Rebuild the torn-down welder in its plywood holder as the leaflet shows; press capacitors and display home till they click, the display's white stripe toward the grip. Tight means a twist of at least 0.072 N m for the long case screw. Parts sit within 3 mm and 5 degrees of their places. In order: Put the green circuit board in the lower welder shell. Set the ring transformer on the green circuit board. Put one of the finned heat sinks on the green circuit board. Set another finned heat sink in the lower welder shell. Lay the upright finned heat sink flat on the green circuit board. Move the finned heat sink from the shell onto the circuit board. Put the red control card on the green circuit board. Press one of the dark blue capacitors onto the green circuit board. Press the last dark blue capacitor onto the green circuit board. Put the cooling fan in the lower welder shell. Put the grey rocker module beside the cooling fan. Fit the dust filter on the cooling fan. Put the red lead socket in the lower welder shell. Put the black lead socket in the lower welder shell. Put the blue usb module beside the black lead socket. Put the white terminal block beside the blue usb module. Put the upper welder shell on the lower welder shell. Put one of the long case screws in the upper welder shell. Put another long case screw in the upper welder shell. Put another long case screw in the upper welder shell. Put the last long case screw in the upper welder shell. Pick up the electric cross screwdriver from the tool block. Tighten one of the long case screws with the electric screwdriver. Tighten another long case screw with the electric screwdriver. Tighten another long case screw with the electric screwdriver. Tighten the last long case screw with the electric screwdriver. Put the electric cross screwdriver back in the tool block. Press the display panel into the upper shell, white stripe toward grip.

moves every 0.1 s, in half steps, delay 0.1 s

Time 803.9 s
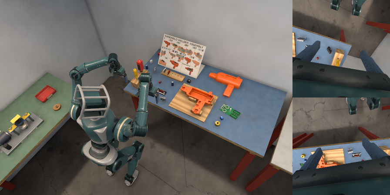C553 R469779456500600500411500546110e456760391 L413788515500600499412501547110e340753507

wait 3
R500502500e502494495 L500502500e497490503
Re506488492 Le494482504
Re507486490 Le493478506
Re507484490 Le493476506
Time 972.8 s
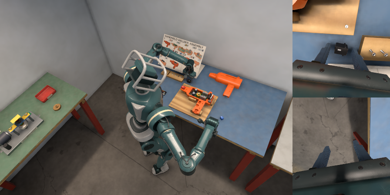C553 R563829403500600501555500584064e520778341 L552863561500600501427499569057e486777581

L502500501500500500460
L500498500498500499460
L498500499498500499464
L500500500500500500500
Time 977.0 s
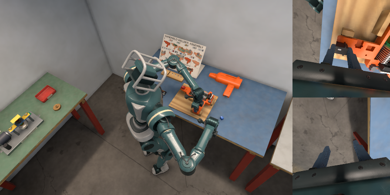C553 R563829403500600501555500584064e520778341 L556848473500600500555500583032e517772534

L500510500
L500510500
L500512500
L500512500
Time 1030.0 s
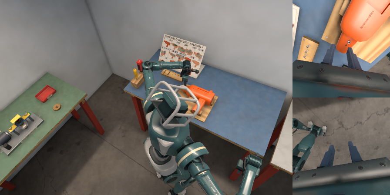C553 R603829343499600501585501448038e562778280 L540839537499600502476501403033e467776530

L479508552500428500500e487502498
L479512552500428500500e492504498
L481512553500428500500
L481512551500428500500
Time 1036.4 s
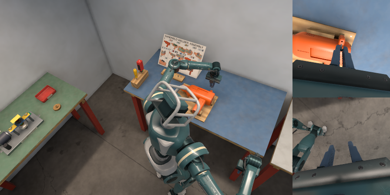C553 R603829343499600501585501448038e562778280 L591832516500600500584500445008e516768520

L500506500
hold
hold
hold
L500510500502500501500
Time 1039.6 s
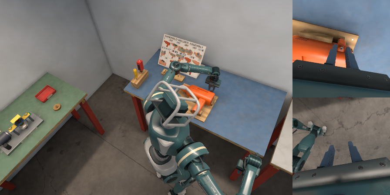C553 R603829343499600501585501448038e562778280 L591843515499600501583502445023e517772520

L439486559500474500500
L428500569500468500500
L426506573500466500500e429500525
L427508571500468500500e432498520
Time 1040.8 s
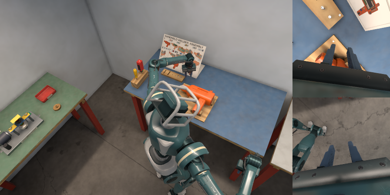C553 R603829343499600501585501448038e562778280 L549841556499600501600501506033e478774530

L427516571500468500500
L439526559500470500500
L456540543500474500500
L477544524500480500500
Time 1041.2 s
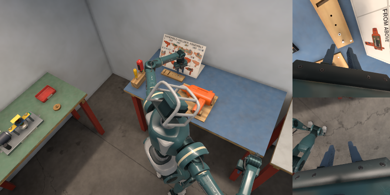C553 R603829343499600501585501448038e562778280 L532845573499600500594500533033e472777530

L490538511500486500500
L498526504500490500500e507500499
hold
hold
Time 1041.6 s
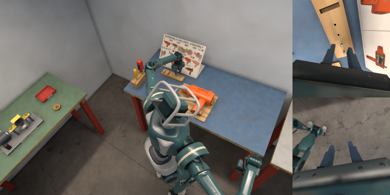C553 R603829343499600501585501448038e562777280 L529853576499600500590501544033e472779530

hold
L500500500
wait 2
L500506500
L499514502
L499516502
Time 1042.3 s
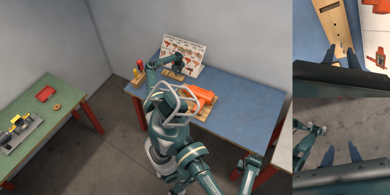C553 R603829343499600501585501448038e562777280 L529853576500600500590500544033e473779530

L500516500
L500516500
L500516500
L500510500
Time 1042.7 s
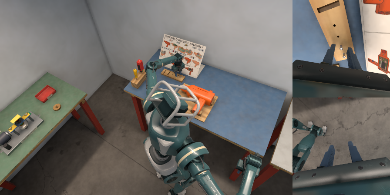C553 R603829343499600501585501448038e562777280 L529857577499600500590501544033e474780530

hold
hold
L500500500502500501467
hold
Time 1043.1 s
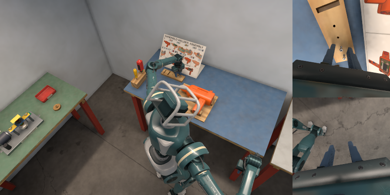C553 R603829343499600501585501448038e562777280 L529858577499600500590501544033e474780530

L500500500500500500500
hold
hold
hold
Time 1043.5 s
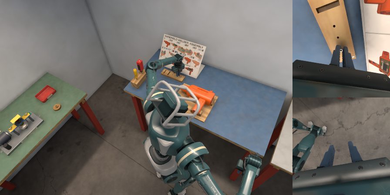C553 R603829343499600501585501448038e562777280 L529858577499600500590500544008e474780530

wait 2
L500488500
L500470500500502500500
L500444500500508500500
L501424498500514500500
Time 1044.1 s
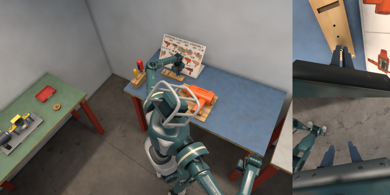C553 R603829343499600501585501448038e562777280 L529856577499600500590501544008e473779530

L504412493500524500500
L508408484500534500500
L516420463499536502500
L527436442499536502500
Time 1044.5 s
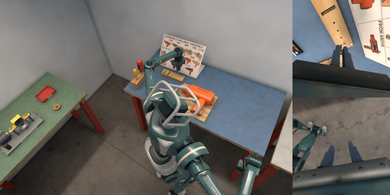C553 R603829343499600501585501448038e562777280 L530838575500600501596500528008e469775530

L537460425500538500500
L541478418500538500500e501486498
L541490413497536501500
L542494411497536501500
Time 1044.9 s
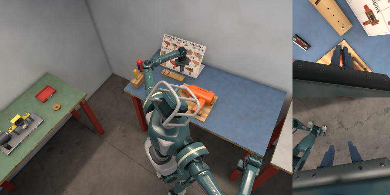C553 R603829343499600501585501448038e562777280 L537828560499600501600501500008e468773530

L542496411498536499500
L541496413500536500500
L541496413500536500500
L542494411498538499500
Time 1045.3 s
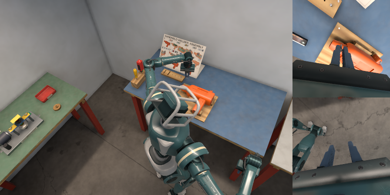C553 R603829343499600501585501448038e562778280 L546826541499600501596501473008e472771530

L542494411498538499500
L543494414500536500500e546480498
L543496412500536500500e554478495
L543496414500536500500e555482494
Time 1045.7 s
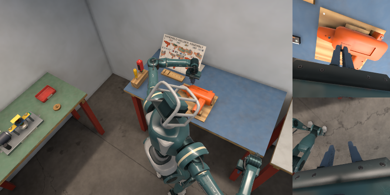C553 R603829343499600500585501448038e562778280 L555825522500600501585501448008e480768530

L542496411498536499500e561482490
L541496413498536499500e562486488
L542500416500536500500e565490485
L538508418500536500500e564494483
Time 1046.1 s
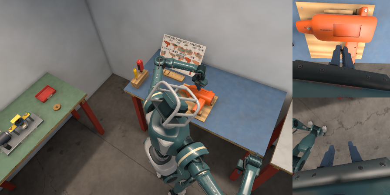C553 R603829343499600501585501448038e562778280 L563824505500600500571500429008e493764528

L531524437498532499500e552502485
L519538462498526499500e533512492
L507540486500518500500e517514497
L502530496500512500500
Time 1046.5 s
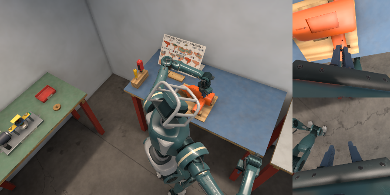C553 R603829343499600501585501448038e562778280 L571828490500600500551500414008e504765525

L500516500
hold
hold
hold
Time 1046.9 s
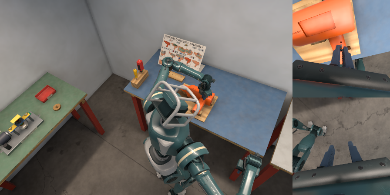C553 R603829343499600501585501448038e562777280 L571833489500600500544500410008e505766525

L500500500
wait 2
L500510500501500498500
L499520502504500497500
L499522502
L502516501
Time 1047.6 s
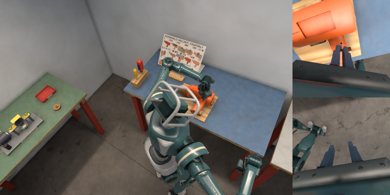C553 R603829343499600501585501448038e562777280 L571835489501600501544501410008e505767525

L500512500
L500510500
L500506500
hold
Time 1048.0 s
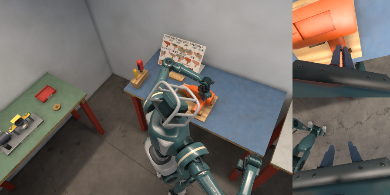C553 R603829343499600501585501448038e562777280 L571839489501600502544501410008e506768525

hold
L500510500
L500520500
L500526500
L500522500
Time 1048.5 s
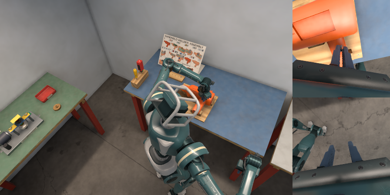C553 R603829343499600501585501448038e562777280 L571841489501600502544501410008e506770525

L500520500
L500516500
L500508500
hold
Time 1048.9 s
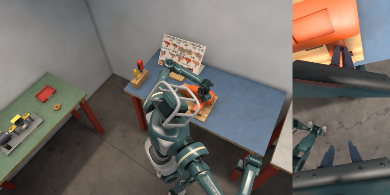C553 R603829343499600501585501448038e562777280 L571845489501600502544501410008e507771525

hold
L500504500500500500515
hold
hold
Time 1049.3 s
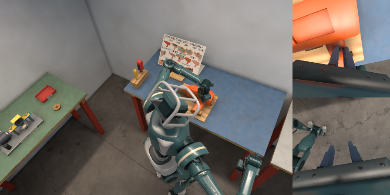C553 R603829343499600501585501448038e562777280 L571845489501600502544501410017e507771525

hold
L500492500
L500480500
L498462504500498500500
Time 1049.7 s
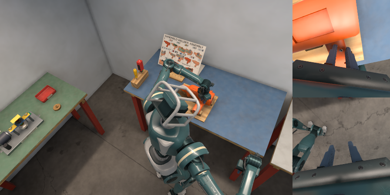C553 R603829343499600501585501448038e562777280 L571844489501600502544501410023e507771525

L495446511500492500500
L484448532500484500510
L472464562500476500500e446486514
L465484585499472502500e434494516
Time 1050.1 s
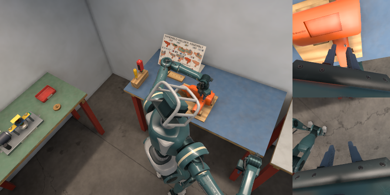C553 R603829343499600501585501448038e562777280 L569834494501600502552501414032e503768526

L460496594499470502500
L459502596500470500500
L459506596500472500500
L458506598500470500500
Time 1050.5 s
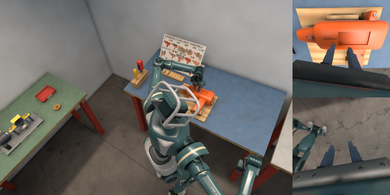C553 R603829343499600501585501448038e562778280 L560833514500600501569501428033e488769529

L459506596499470502500
L460506594500470500500
L460506594500472500500
L459506596500472500500e471502499
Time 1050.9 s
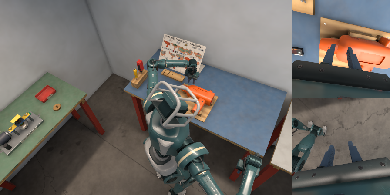C553 R603829343499600501585501448038e562778280 L551835535500600501583500445033e477772530

L459506596500472500500
L462506595502470501500
L460508594502470501500
L462516590500472500500
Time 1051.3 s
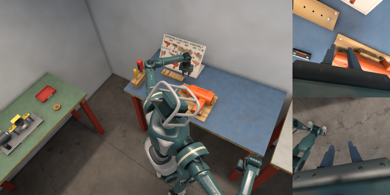C553 R603829343499600501585501448038e562778280 L543836556499600501593501464033e472773530

L464530587500472500500
L475548564500474500500
L487566536500476500500
L496564513502480501500
